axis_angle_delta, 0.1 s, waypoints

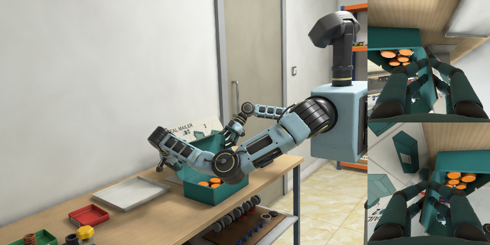R 624 -71 162, 26 65 -72, -97 17 -20, 0, tips 19 -7 130, 19 7 130, -19 6 131, -19 -8 130. L 618 266 163, 29 -63 -72, 96 21 20, 0, tips 19 6 130, 19 -7 130, -19 -7 131, -19 7 131. Base. Camera -299 1152 607, 68 -70 -20, -73 -68 -7

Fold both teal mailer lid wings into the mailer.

right position: -0.2 0.0 0.0; rotation: -0.05 0.27 -0.96 2.1; gripper: 0.1; thumb: 0.0 1.4 -0.7; index: 0.0 -2.1 -1.2; middle: 0.0 -2.2 -1.3; ring: 0.0 2.2 -1.3
left position: -0.2 0.1 0.0; rotation: -0.04 0.27 0.96 2.1; thumb: 0.0 -1.5 -0.8; index: 0.0 2.1 -1.2; middle: 0.0 2.3 -1.4; ring: 0.0 -2.2 -1.4
base: 0.0 0.0 0.0
